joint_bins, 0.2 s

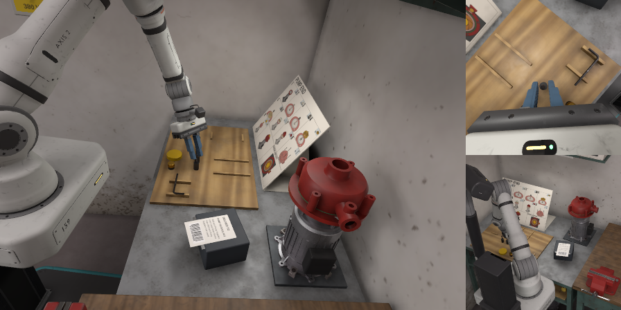R joints -57 41 115 -45 36 136, 391 340 75, 32 -27 -91, -63 -77 0, 19. Torso joints 476. Base. Camera 507 -429 637, 1 82 -58, 99 7 11

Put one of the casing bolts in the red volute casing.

128 128 128 128 128 128 1 128 128 128 128
